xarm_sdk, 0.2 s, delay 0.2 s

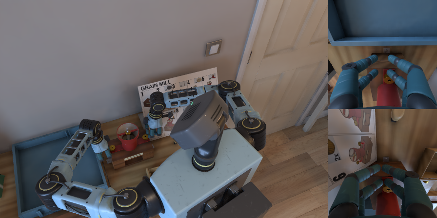R 471 -78 104, 3 14 -99, -98 21 0, 1, tips 19 -11 127, 19 7 126, -19 12 128, -19 -6 126. L 489 163 104, -3 -14 -99, 98 -21 0, 20, tips 18 19 130, 19 -17 130, -19 -17 130, -19 18 130. Base. Camera -230 341 1274, 52 -36 -77, -55 -83 2
right.set_servo_cartesian([471.4, -78.2, 104.5, 180.0, 7.9, -102.1])
right.set_gripper_position(10)
right.move_thumb(18.6, -11.0, 127.2)
right.move_index(18.6, 6.6, 125.8)
right.move_middle(-18.6, 12.2, 127.8)
right.move_ring(-18.6, -6.3, 125.9)
left.set_servo_cartesian([488.7, 162.5, 104.3, 179.9, 8.1, 77.7])
left.set_gripper_position(152)
left.move_thumb(18.3, 19.1, 130.1)
left.move_index(18.6, -17.0, 129.6)
left.move_middle(-18.6, -16.9, 129.6)
left.move_ring(-18.6, 18.1, 129.6)
base.move(0.0, 0.0, 0.0)

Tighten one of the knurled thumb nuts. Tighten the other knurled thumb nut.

right.set_servo_cartesian([478.7, -64.4, 105.0, 179.9, 7.9, -102.1])
right.set_gripper_position(214)
right.move_thumb(18.6, -22.4, 131.2)
right.move_index(18.6, 22.2, 130.9)
right.move_middle(-18.6, 28.7, 132.2)
right.move_ring(-18.6, -22.8, 131.0)
left.set_servo_cartesian([485.0, 137.9, 105.0, 179.9, 7.8, 78.1])
left.set_gripper_position(214)
left.move_thumb(18.3, 22.2, 131.3)
left.move_index(18.6, -22.2, 131.0)
left.move_middle(-18.6, -22.1, 130.9)
left.move_ring(-18.6, 23.9, 131.2)
base.move(0.0, -0.9, -0.2)
